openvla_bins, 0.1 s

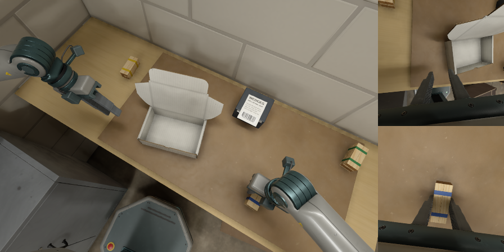R 238 240 682, 1 36 93, 84 51 -21, 40. L -264 -50 666, 37 42 83, 89 9 -45, 40. Base. Camera 764, -1 -36 -93

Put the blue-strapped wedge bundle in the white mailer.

126 121 113 128 128 128 51 128 128 128 128 128 128 80 128 128 128
